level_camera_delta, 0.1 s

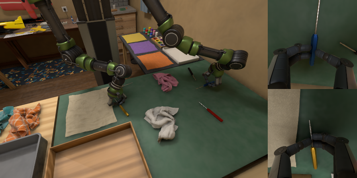R -120 600 481, 4 100 2, 83 -4 56, 0, tips 0 -9 129, 12 7 131, -12 8 131. L 483 567 606, 0 100 0, -41 0 91, 8, tips 0 15 130, 12 -11 130, -12 -11 130. Base. Camera 600, -3 70 72, 100 4 0

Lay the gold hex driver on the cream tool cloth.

R500493500501500499500t500503499i500497499m500497499 L500500500500500500492t500497498i500503498m500503498 B500500500
